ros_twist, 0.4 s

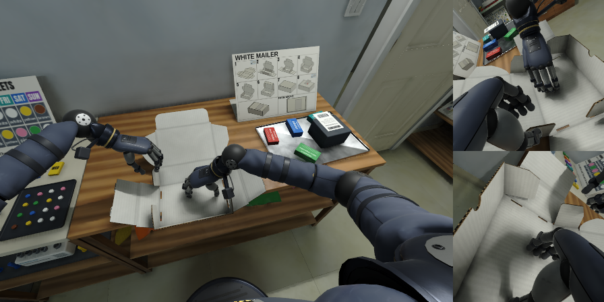R 455 -15 16, 1 1 -100, 23 97 1, 77, tips 16 -1 124, 21 92 125, 4 91 125, -13 93 122, -28 94 107. L 529 139 120, -18 -6 -98, -4 100 -6, 28, tips 15 -26 124, 21 -69 126, 4 -69 125, -12 -70 122, -28 -72 109. Base. Head -14 50. Camera 123 -18 636, 62 -16 -77, -24 -97 0

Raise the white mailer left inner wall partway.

right_twist: {linear: {x: 0.000, y: 0.000, z: 0.000}, angular: {x: 0.00, y: 0.00, z: 0.00}}
right_gripper: {position: 0.075}
right_thumb: {thumb_x: 0.000, thumb_y: 0.000, thumb_z: 0.000}
right_index: {index_x: 0.000, index_y: 0.000, index_z: 0.000}
right_middle: {middle_x: 0.000, middle_y: 0.000, middle_z: 0.000}
right_ring: {ring_x: 0.000, ring_y: 0.000, ring_z: 0.000}
right_little: {little_x: 0.000, little_y: 0.000, little_z: 0.000}
left_twist: {linear: {x: 0.024, y: -0.006, z: -0.009}, angular: {x: 0.09, y: 0.14, z: -0.33}}
left_gripper: {position: 0.028}
left_thumb: {thumb_x: 0.000, thumb_y: 0.000, thumb_z: 0.000}
left_index: {index_x: 0.000, index_y: 0.000, index_z: 0.000}
left_middle: {middle_x: 0.000, middle_y: 0.000, middle_z: 0.000}
left_ring: {ring_x: 0.000, ring_y: 0.000, ring_z: 0.000}
left_little: {little_x: 0.000, little_y: 0.000, little_z: 0.000}
cmd_vel: {linear: {x: 0.000, y: 0.000}, angular: {z: 0.000}}
head: {pan: 0.00, tilt: 0.00}
